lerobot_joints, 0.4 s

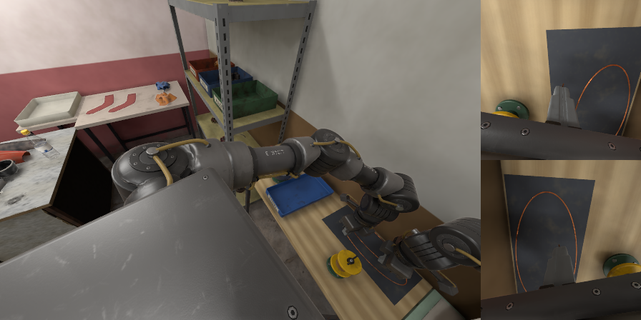R joints 85 10 -112 81 -64 -11 61, 571 -105 895, 16 -1 -99, -97 -18 -16, 0. L joints 78 -5 -107 53 -69 1 37, 572 19 871, -1 -2 -100, 92 -39 0, 0. Torso joints 836. Base. Camera 96 65 1532, 38 57 -73, 83 -55 0
{"right_j1.pos": 84.6, "right_j2.pos": 10.1, "right_j3.pos": -112.3, "right_j4.pos": 81.2, "right_j5.pos": -63.9, "right_j6.pos": -10.9, "right_j7.pos": 61.3, "right_grip.pos": 0, "left_j1.pos": 78.3, "left_j2.pos": -4.9, "left_j3.pos": -107.4, "left_j4.pos": 53.2, "left_j5.pos": -69.0, "left_j6.pos": 1.1, "left_j7.pos": 37.2, "left_grip.pos": 0, "t1.pos": 836.1, "forward.pos": 0.0, "left.pos": 0.0, "turn_left.pos": 0.0}

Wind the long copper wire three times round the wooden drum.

{"right_j1.pos": 94.2, "right_j2.pos": 10.8, "right_j3.pos": -109.7, "right_j4.pos": 97.6, "right_j5.pos": -71.2, "right_j6.pos": -10.4, "right_j7.pos": 76.3, "right_grip.pos": 0, "left_j1.pos": 88.4, "left_j2.pos": 4.2, "left_j3.pos": -105.2, "left_j4.pos": 81.9, "left_j5.pos": -71.5, "left_j6.pos": -3.4, "left_j7.pos": 55.7, "left_grip.pos": 0, "t1.pos": 836.8, "forward.pos": -0.2, "left.pos": 0.0, "turn_left.pos": 0.0}
